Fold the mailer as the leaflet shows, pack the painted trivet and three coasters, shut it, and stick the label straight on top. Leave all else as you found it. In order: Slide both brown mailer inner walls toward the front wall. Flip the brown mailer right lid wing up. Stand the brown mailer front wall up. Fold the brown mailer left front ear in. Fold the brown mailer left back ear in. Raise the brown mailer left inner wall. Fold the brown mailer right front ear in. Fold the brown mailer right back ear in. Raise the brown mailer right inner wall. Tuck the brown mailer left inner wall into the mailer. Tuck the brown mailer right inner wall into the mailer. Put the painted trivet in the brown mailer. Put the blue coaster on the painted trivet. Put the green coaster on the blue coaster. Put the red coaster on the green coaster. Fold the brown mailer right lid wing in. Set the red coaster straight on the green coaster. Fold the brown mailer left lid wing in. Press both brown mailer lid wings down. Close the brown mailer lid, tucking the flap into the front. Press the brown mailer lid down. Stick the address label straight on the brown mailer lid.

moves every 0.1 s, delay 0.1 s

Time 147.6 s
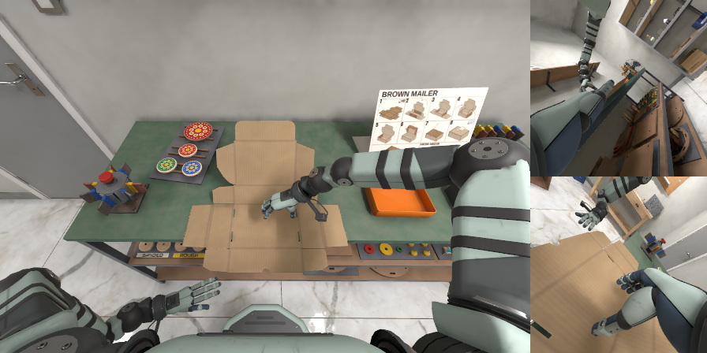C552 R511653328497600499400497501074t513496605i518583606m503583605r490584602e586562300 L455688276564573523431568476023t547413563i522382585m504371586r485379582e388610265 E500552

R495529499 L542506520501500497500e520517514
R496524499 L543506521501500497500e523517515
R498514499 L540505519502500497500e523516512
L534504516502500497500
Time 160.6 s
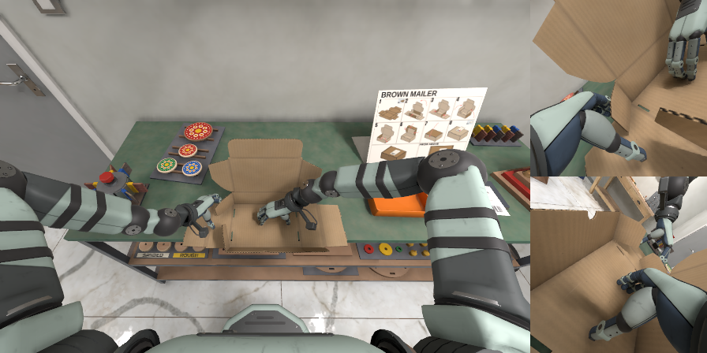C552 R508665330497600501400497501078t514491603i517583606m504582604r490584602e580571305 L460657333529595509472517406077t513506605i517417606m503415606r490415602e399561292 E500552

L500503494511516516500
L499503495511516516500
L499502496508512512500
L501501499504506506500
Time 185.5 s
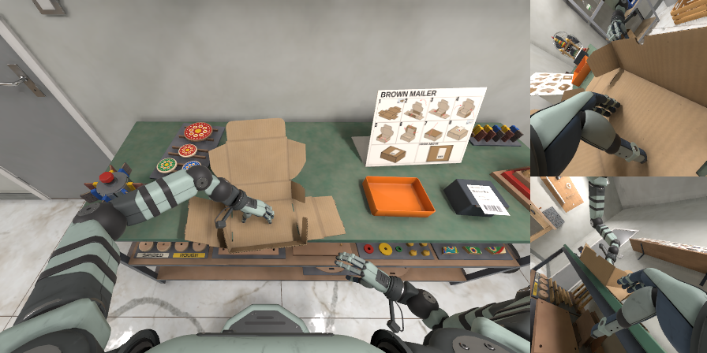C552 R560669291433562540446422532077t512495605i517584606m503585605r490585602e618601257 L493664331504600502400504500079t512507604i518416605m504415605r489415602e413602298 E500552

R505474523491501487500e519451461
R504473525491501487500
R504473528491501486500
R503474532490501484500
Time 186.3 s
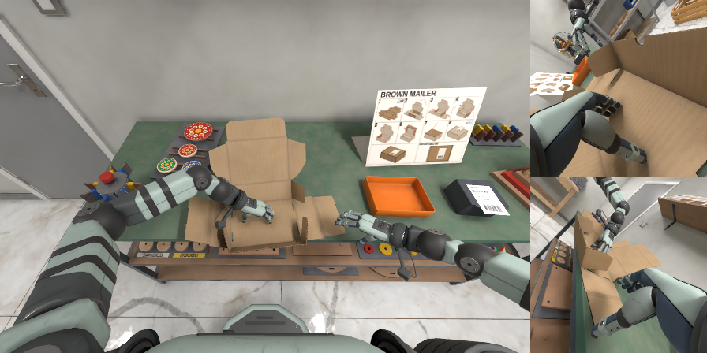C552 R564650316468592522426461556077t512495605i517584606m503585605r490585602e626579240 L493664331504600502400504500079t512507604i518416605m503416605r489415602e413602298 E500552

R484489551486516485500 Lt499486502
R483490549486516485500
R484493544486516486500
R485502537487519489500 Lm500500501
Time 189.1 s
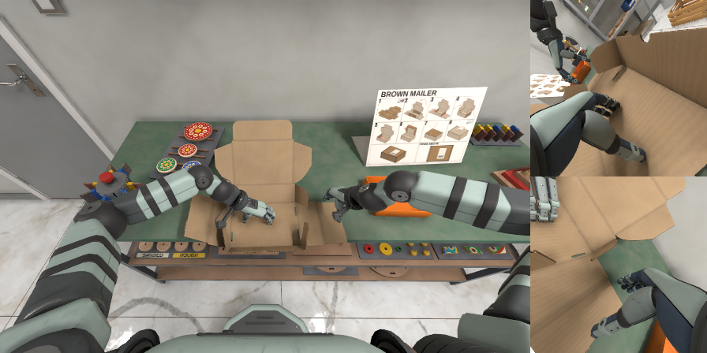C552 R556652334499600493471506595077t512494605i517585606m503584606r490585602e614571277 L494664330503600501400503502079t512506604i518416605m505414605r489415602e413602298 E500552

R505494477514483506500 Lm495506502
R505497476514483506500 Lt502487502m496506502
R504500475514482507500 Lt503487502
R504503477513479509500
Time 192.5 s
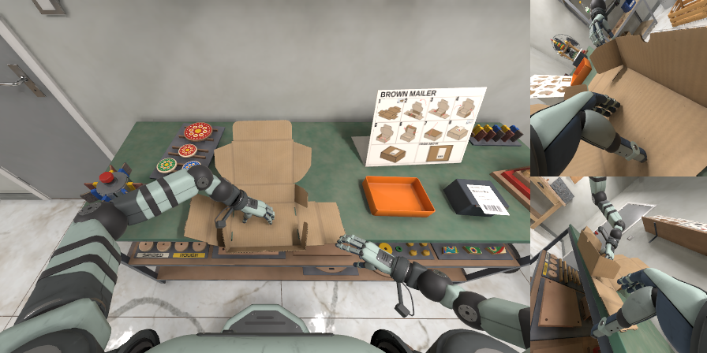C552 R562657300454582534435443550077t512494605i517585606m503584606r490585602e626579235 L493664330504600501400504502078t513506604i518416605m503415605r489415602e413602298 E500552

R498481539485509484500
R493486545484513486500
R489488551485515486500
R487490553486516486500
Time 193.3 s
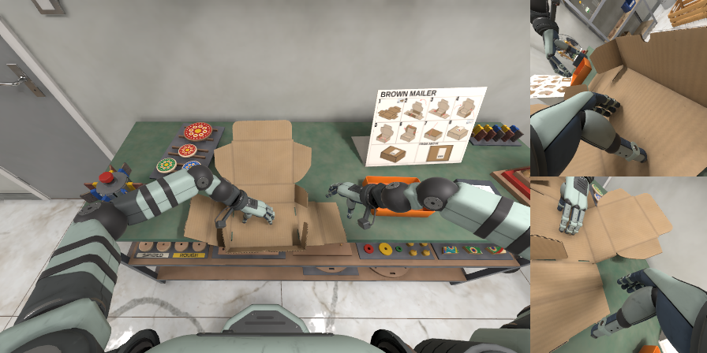C552 R558644336498600501448498585077t512494605i517585606m503584606r490585602e619575268 L494664330504600501400504502078t513507604i518416605m504416605r489415602e413602298 E500552

R489525521486523494500e464503548
R491529514489520495500e469507537
R495528505494511497500e480511519
R498525499 Lt503487502
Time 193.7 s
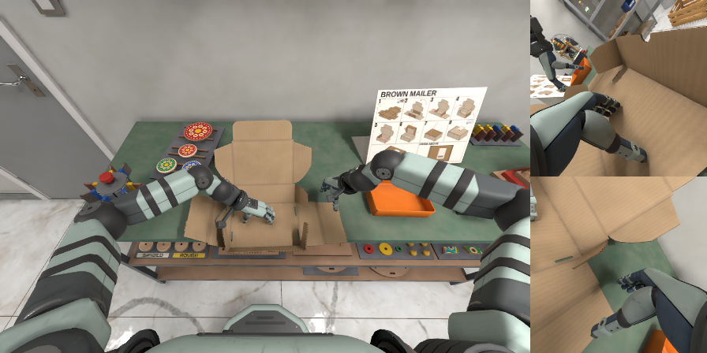C552 R554653345504598481478519596077t512494605i517585606m503584606r490585602e605575288 L494664330504600501400504502078t513507604i518416605m504416605r489415602e413602298 E500552

R500520496
R500513495
R500507494500501500500
R499502492
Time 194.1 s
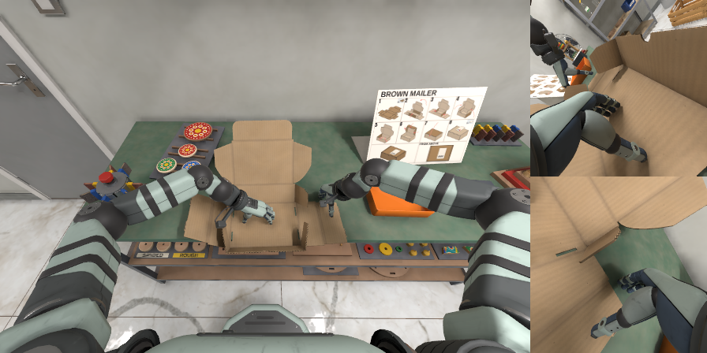C552 R554662344504598479481521596077t512494605i517585606m503584606r490585602e603579289 L494663330504600501400503502078t513507604i518416605m503416605r489415602e413602298 E500552

R500500489500501500500
R501500488500501500500
R501500488500502500500
R500500490 Lt502487502
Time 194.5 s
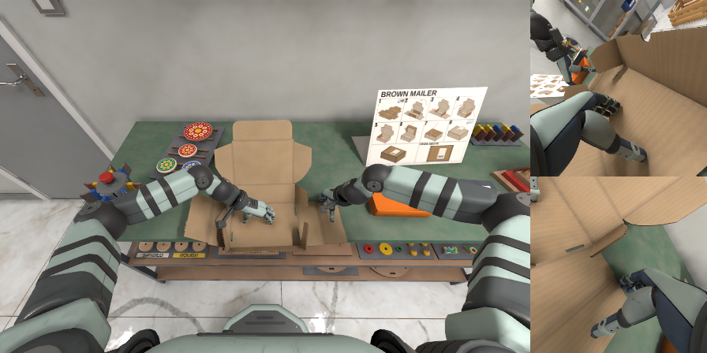C552 R554662339504598479482521596077t512494605i517585606m503584606r490585602e605579287 L494663330503600501400503502078t513506604i518416605m503415605r489415602e413602298 E500552

R500501492500501500500
R500499495m501493501
R500494498m501490501 Lm498507502
R500488502m501487501
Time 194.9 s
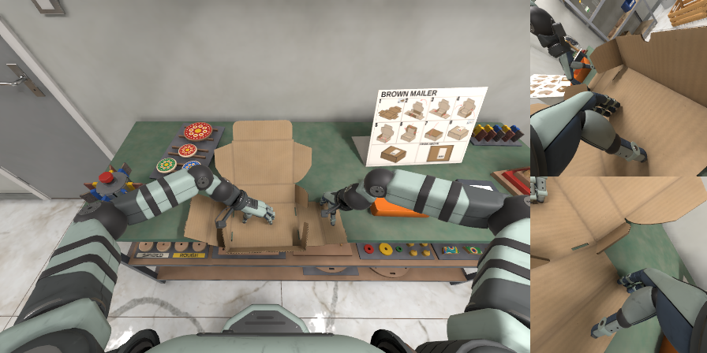C552 R554662336503598480484520597080t512494605i517585606m503593604r490585602e606579286 L494663330503600501400503502078t513507604i518416605m503416605r489415602e413602297 E500552

R499483504m501486501
R501481502501498501500
R503483498507491503500m500501500
R507487491512485505500
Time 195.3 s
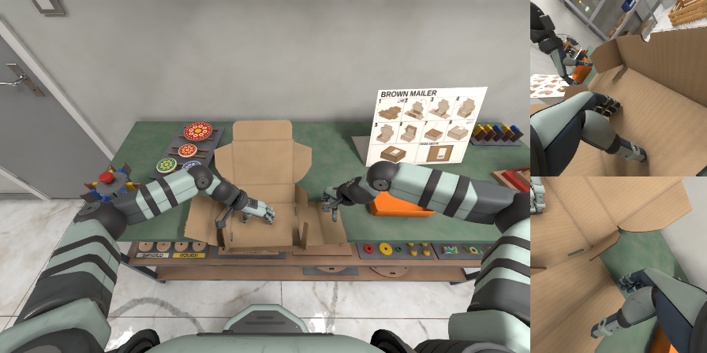C552 R555655337503598481483520597075t512495605i517585606m504580605r490585602e607576285 L494663330504600501400504502078t513506604i518416605m503415605r489415602e413602298 E500552

R508489485514483507500m499505500
R508490481515483507500
R507491478515483507500 Lm498508501
R506494476514483507500
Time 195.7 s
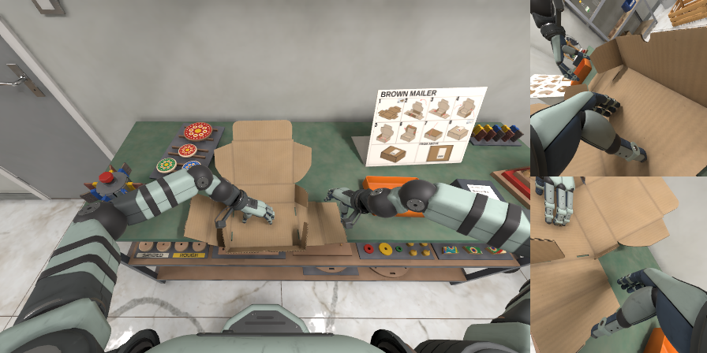C552 R557650332497600500460498592077t512494605i517585606m503584605r490585602e619577267 L493663330504600501400504502078t513506604i518416605m503415605r489415602e413602298 E500552

R505498476514483507500 Lt502487502
R505501476513481508500
R504504477511478510500
R504507477509476511500
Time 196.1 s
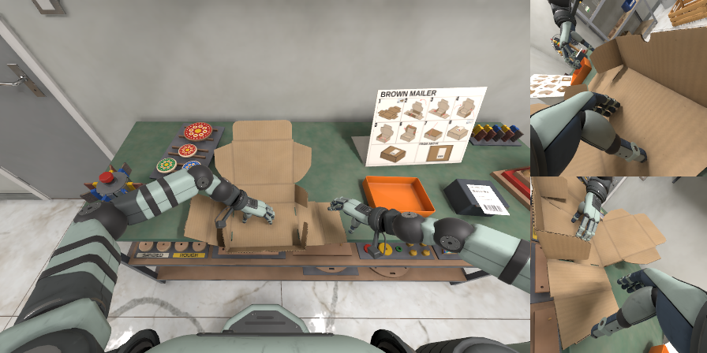C552 R560649323484597518439476576077t512494605i517585606m503585605r490585602e625579247 L493663330504600501400504502078t513507604i518416605m503416605r489415602e413602298 E500552

R502509477508476511500
R501510477507476511500
R501511477507475512500
R500514477507480512500
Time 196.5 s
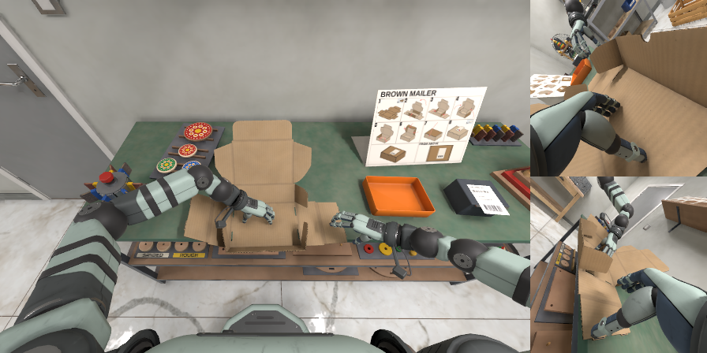C552 R561652312462590521423456546077t512494605i517585606m503585605r490585602e625579242 L493664330504600501400504502078t512507604i518416605m503416605r489415602e413602298 E500552

R499518474507493513500
R498521471506505514500 Lm498507502
R499525471506510514500
R500527473506510514500e493531514
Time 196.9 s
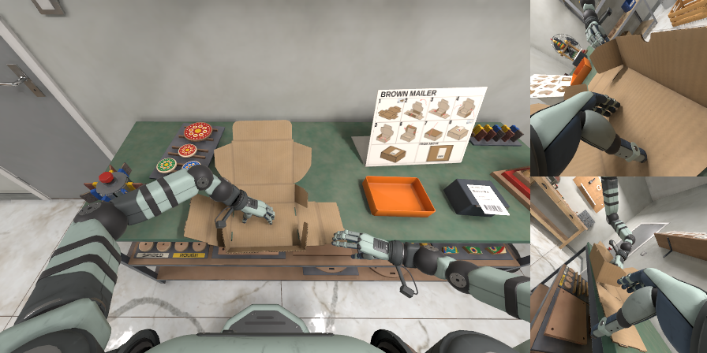C552 R560659301443579524427438530077t512494605i517585606m503585605r490585602e625583244 L493663330504600501400504502078t513507604i518416605m503416605r489415602e413602298 E500552

R500526477506510515500e488544514
R499520482506509513500
R498510490504505507500
hold
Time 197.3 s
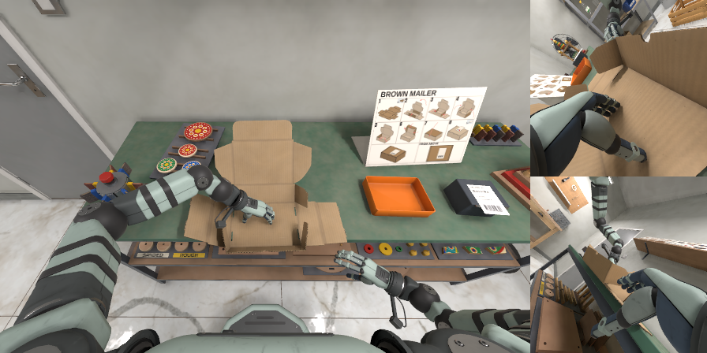C552 R560669291433563538445423532077t512494605i517585606m503585605r490585602e621598250 L493663330504600501400504502078t512507604i518416605m503416605r489415602e413602298 E500552

hold
hold
R499513504501501502500 Lm499507501
R498526508502501504500
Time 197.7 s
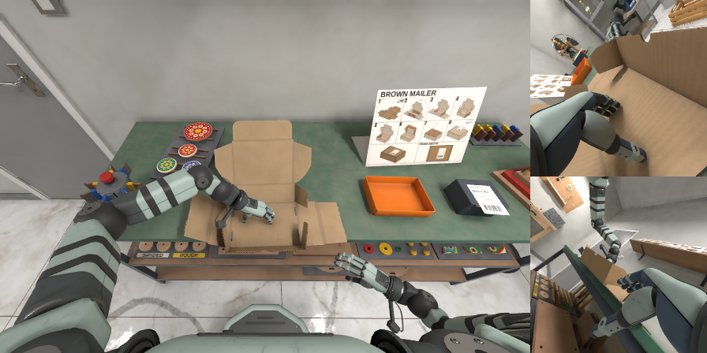C552 R560670290432561541447421531077t512494605i517585606m503585605r490585602e620601250 L493664330504600501400504502078t512506604i518416605m503416605r489415602e413602298 E500552

R495530512503501505500e475547497
R494524516503501505500e476541491
R494514527e483525496
R494501538e493507507
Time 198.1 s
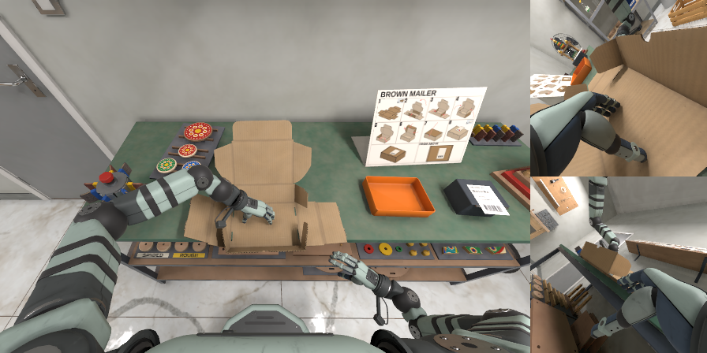C552 R557681296428555543454416529077t512494605i517585606m503585605r490585602e611618249 L493664330504600501400504502078t513507604i518416605m503416605r489415602e413602298 E500552

R496483530e509484511
R497470513499501501500
R497469504495504506500 L495515497m499507502
R493476502490506512500r498503500
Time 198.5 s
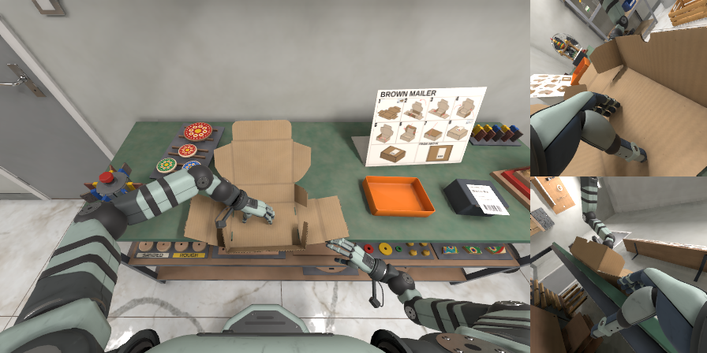C552 R556673305428554544456416530076t512494605i517585606m504583606r491584602e612614252 L493664330504600501400503502078t513507604i518416605m503416605r489415602e413602298 E500552

R490483501487507515500
R488486501487507516500
R488487501487507516500i500502499r500499500
R487487502487507517500i500504498
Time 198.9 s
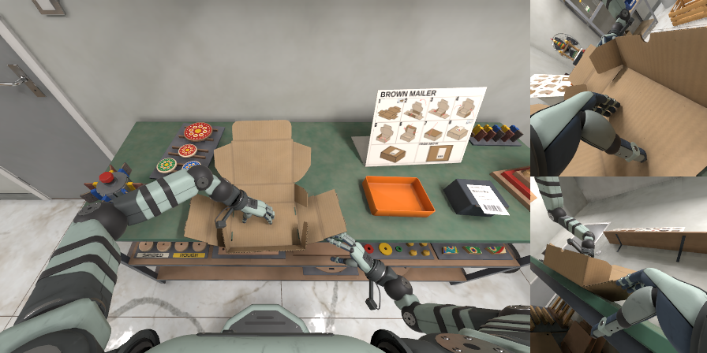C552 R552666305421545542478416549075t512494605i518580607m503584605r490585602e614612250 L493664330504600502400504502078t512507604i518416605m503416605r489415602e413602298 E500552

R488487502488503519500i500506498
R488487501490499520500i501506498
R487487499492497521500i501506498e492514494
R485486499492497522500e490516490
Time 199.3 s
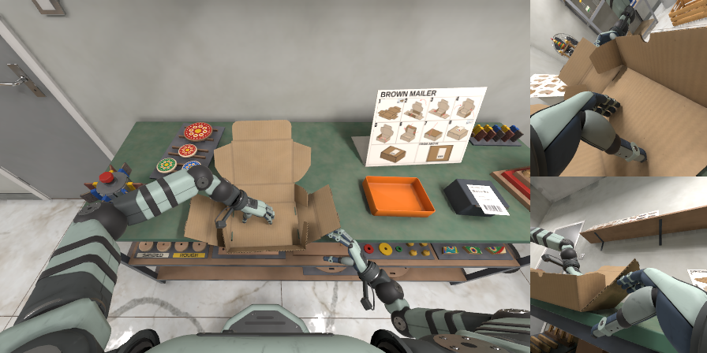C552 R547660305412528538502422563077t512494605i517583605m503584605r490584602e613615249 L493664330504600501400504502078t513507604i518416605m503416605r489415602e413602298 E500552

R483487498492497522500i501504499e489516491 Lt502487502
R480488499493496520500e488516493 Lm500507501
R474490500496493514500i501501500e490513498
R470491502499491508500e492509505
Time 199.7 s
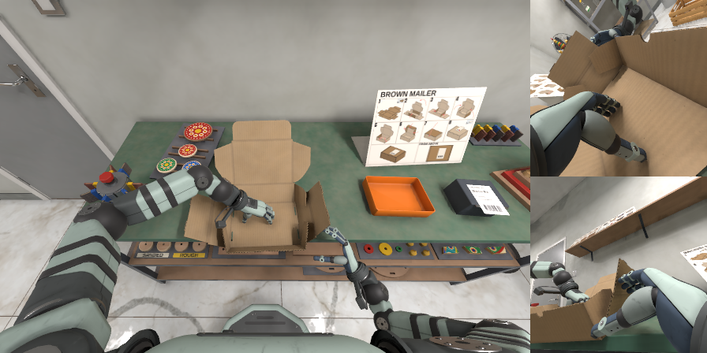C552 R539654304405504531521433572079t512494605i518588604m503584605r490584602e608622245 L493664330504600502400504501078t513506604i518416605m503416605r489415602e413602298 E500552

R472494503500489505500i500498501
R479497503500490503500i500498501
R496501502500498500500i500498501 Lm500506502
R514504501500506497500i500498501
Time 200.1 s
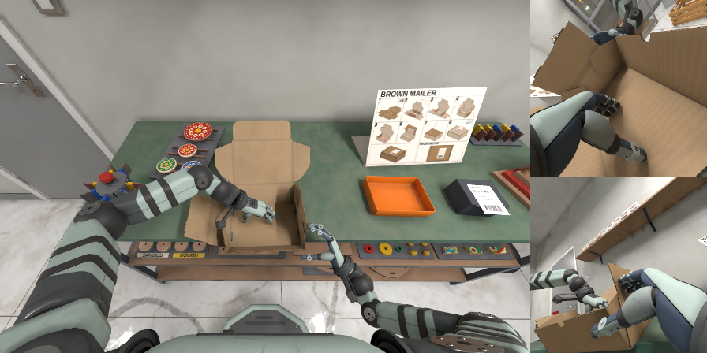C552 R530651305402497518516435574078t512494605i518586605m503585605r490584602e605625248 L494663330503600501400503501078t513507604i518416605m503416605r489415602e413602298 E500552

R524506498499510495500 Lt501487502
R526506496500510493500
R522504494505505487500i499498500 Lt501488502
R517502493510500480500i500498500
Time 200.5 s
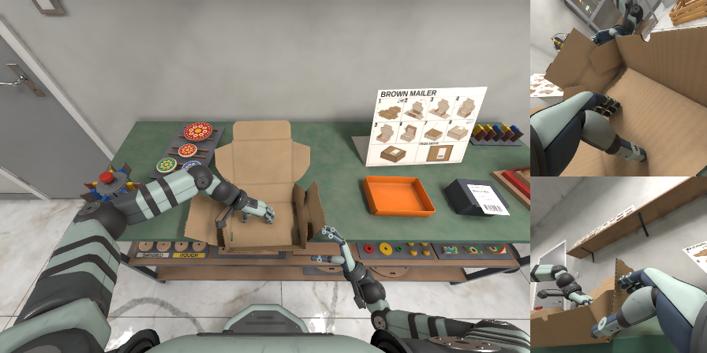C552 R540654304405505531519433572078t512494605i518585605m503585605r490584602e608623245 L493663331504600502400504501078t513506604i518416605m503415605r489415602e413602298 E500552

R514501494512497475500
R513501494512497474500
R512500494512497474500
R511499494512496475500
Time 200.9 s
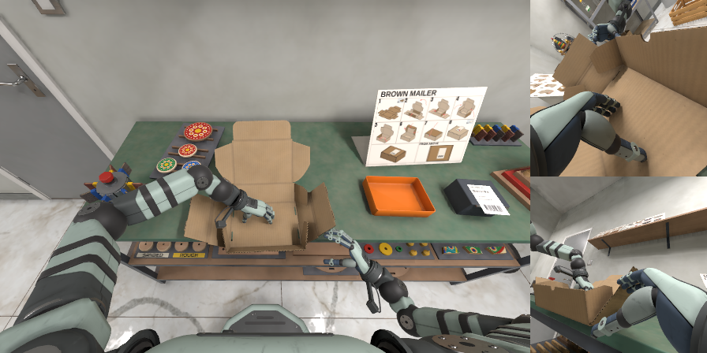C552 R546655301411533531491420559077t512494605i518584605m503585605r490584602e616611246 L493663330504600502400504501078t513506604i518416605m503416605r489415602e413602298 E500552

R511498494512496475500i500501500
R511498495512496475500
R510497496512496474500
R508496497511497476500
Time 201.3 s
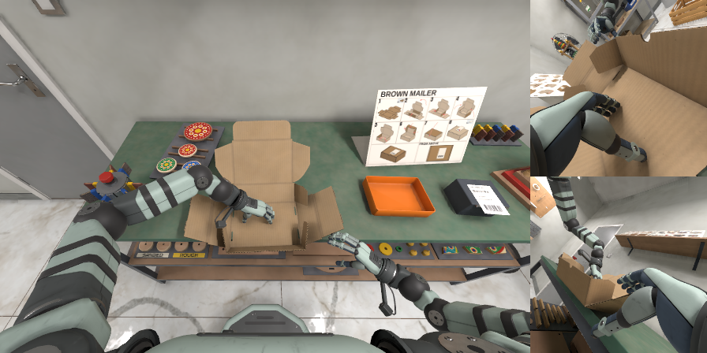C552 R552655299426558535458420543077t512494605i518585605m503585605r490584602e623595245 L493663330504600502400504501078t513506604i518416605m503416605r489415602e413602298 E500552

R504498498507498485500
R501499500 Lt501488502
hold
R499500501500500500500
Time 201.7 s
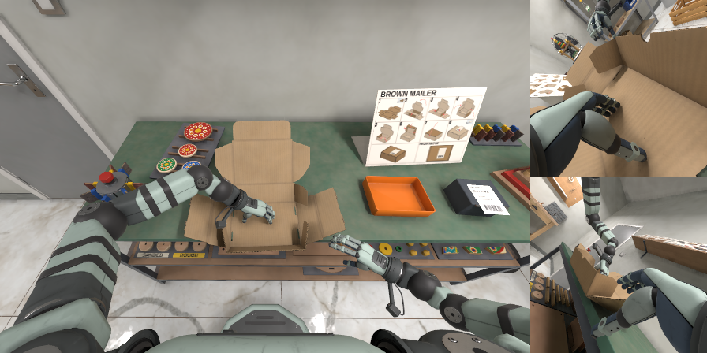C552 R554654298437567539443426535077t512494605i518585605m503585605r490584602e625586242 L493663331504600502400504501078t513506604i518416605m503416605r489415602e413602298 E500552

R499500501
R500497501499499499500t500501500i500498500m500498500r500498500
R501481503496494492500t500504500i500495500m500495500r500495500
R502464503493489485500t500508500i500492500m500492500r500491500
R503457501492487481500t500510500i500490500m500490500r500489500 Lt500488502
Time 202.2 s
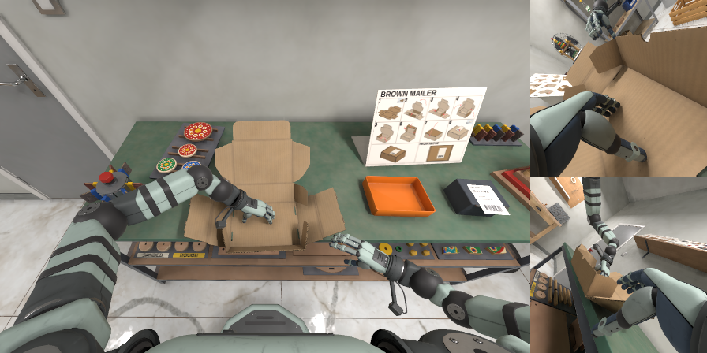C552 R555652299439570536439429535074t512496605i518582606m503583605r490583602e625582240 L493663330504600502400504501078t513506604i518416605m503416605r489415602e413602298 E500552

R502461501491487480500t500510500i500489500m500489500r500489500e499470482
R497473507493487482500t500510500i500490500m500490500r500495500
R492484515495488484500t500503500i500498500m500499500r500496500
R485489526496489485500t501515498i500492499m500496499r500497500 Lm500507501
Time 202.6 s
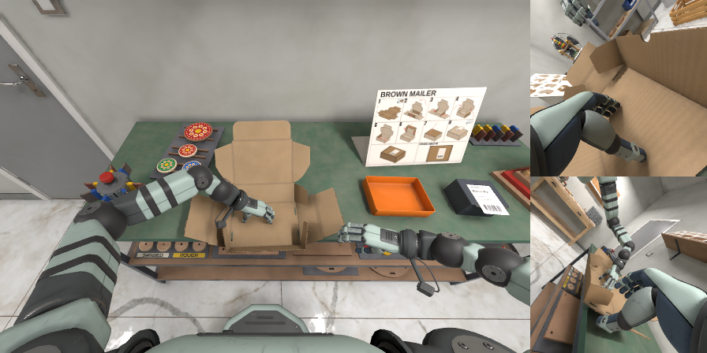C552 R556636300455588517417452529050t512507605i518570606m503571605r490570602e626570233 L493664331504600502400504501078t512506604i518416605m503415605r489415602e413602298 E500552

R479490533497490486500t500499500i500498500m500498500
R475491539497490486500t500501500
R473492541497490486500 Lt501488502
R474492538497490486500i500501500
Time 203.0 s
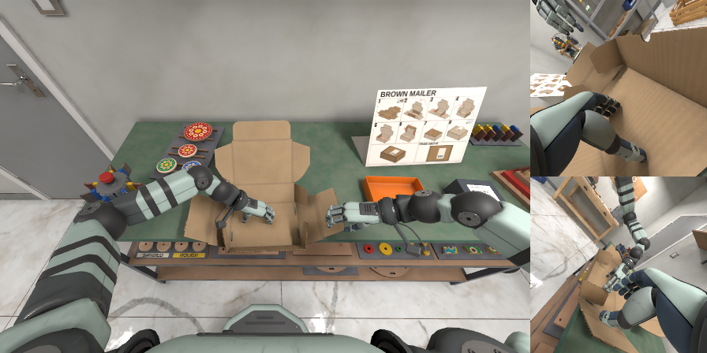C552 R548632312472596507406471517041t513512605i518566605m503568605r490568602e624581253 L493664330504600502400504501078t512507604i518416605m503416605r489415602e413602298 E500552

R477493533497490486500
R481498531498489490500 L495515497m500506501
R483504532500489494500
R484509535500490497500e467487538
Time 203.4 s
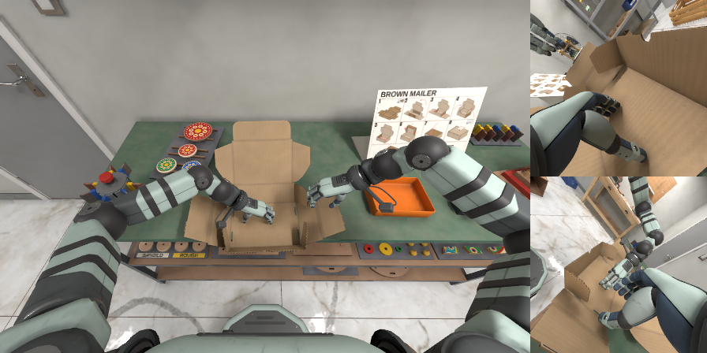C552 R539629327489599500401489502042t513512605i518567605m503567605r490568602e611584280 L494664330504600501400504501078t513507604i518416605m503416605r489415602e413602298 E500552

R484511537500490498500e464481537 Lm500506502
R486513533500490498500e463481532 Lt500488502
R490516525500491498500e466486524
R495519515501495498500e479495514 Lm499506502
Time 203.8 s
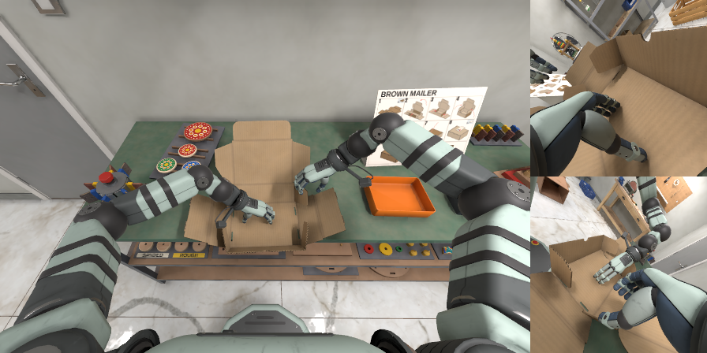C552 R533633341493600499401493487042t513512605i518567605m503567605r490568602e596577296 L494663330503600501400503501078t513507604i518416605m504416605r489415602e413602297 E500552

R498523507501498499500e489504506
R500526502
R500528501
R500527502
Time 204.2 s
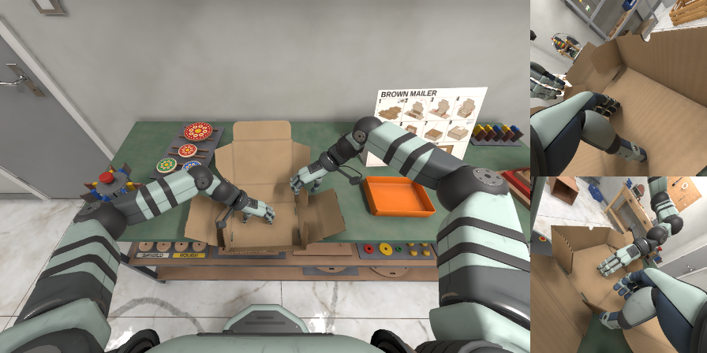C552 R532643346495600499402495482042t513512605i518567605m503567605r490568602e589578300 L494664330504600502400504501078t513506604i518416605m503415605r489415602e413602297 E500552

R500523502
R499513501
R499505500 Lt499489502
hold
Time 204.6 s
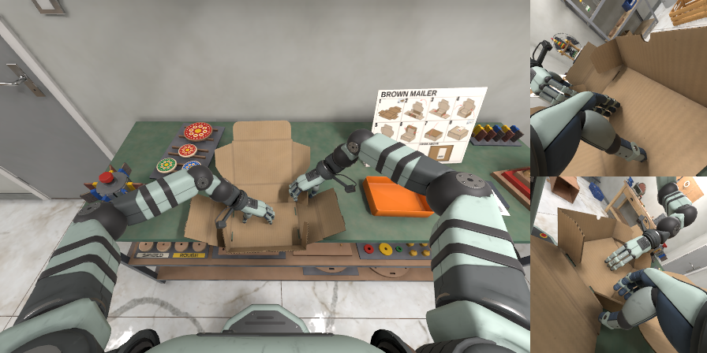C552 R532652346495600499402495482042t513512605i518567605m503567605r490568602e588582300 L494664330504600501400504501078t513506604i518416605m503416605r489415602e413602297 E500552

R500500500
Rt500502500i500498500m500498500r500498500
R499500500500501500500t500505500i500495500m500495500r500495500
R499500500500502500500m500495500
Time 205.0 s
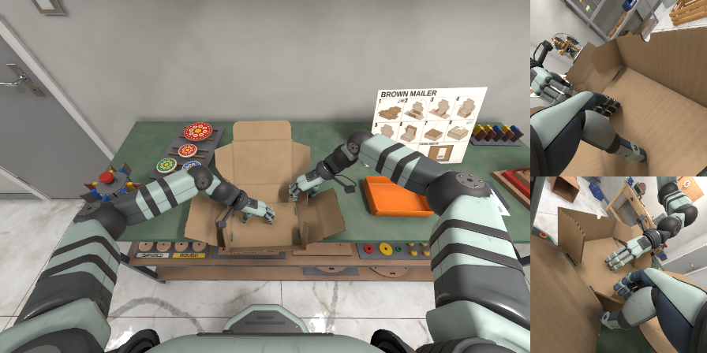C552 R532652346495600500402495482041t513512605i518566605m503566605r490567602e588582300 L494664330504600501400504501078t513506604i518416605m503416605r489415602e413602297 E500552

R499500500499503500500t500505500i500495500m500495500r500495500 Lt499488502
Rt500505500i500495500m500495500r500495500
R498500501500502500500t500505500i500495500m500495500r500495500
R498500501500503500500t500505500i500495500m500495500r500495500
